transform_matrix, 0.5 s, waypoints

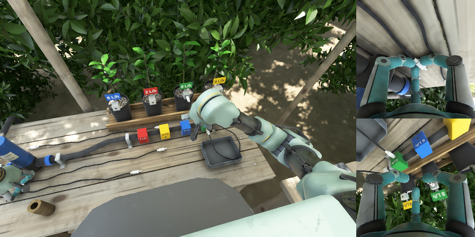R 493 -194 169, 55 -8 -83, 77 44 46, 31, tips 0 -24 133, 20 12 133, -20 12 133. L 446 551 4, 19 18 -96, -98 6 -19, 9, tips 0 18 132, 8 -5 132, -8 -6 132. Base. Camera 98 -17 682, 61 -15 -78, -23 -97 0
right matrix: -0.330 0.770 0.546 0.493 0.895 0.440 -0.080 -0.194 -0.301 0.462 -0.834 0.169; gripper: 0.031; thumb: 0.000 -0.024 0.133; index: 0.020 0.012 0.133; middle: -0.020 0.012 0.133
left matrix: -0.027 -0.981 0.194 0.446 -0.981 0.064 0.185 0.551 -0.194 -0.185 -0.963 0.004; gripper: 0.009; thumb: 0.000 0.018 0.132; index: 0.008 -0.005 0.132; middle: -0.008 -0.006 0.132
base: 0.000 0.000 0.000

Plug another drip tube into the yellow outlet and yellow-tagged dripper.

right matrix: -0.136 0.947 0.293 0.484 0.967 0.191 -0.169 -0.052 -0.216 0.260 -0.941 0.145; thumb: 0.000 -0.023 0.133
left matrix: -0.026 -0.979 0.202 0.447 -0.981 0.063 0.182 0.551 -0.191 -0.194 -0.962 0.021; gripper: 0.013; thumb: 0.000 -0.005 0.115; index: -0.016 0.009 0.104; middle: 0.016 0.010 0.105
